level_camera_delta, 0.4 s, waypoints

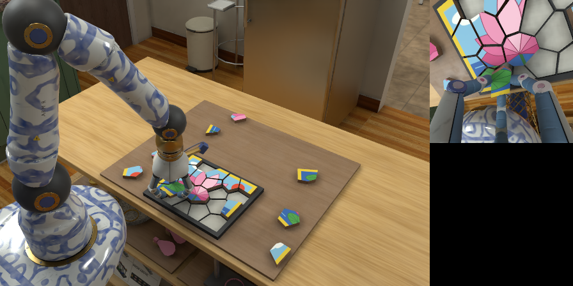R -124 771 779, -7 98 18, 2 19 -98, 34, tips 0 -26 146, 22 12 147, -21 12 146. Base. Camera 828, -1 62 78, 100 2 0

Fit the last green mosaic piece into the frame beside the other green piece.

R501516498499498501485t500510496i491490496m505495498
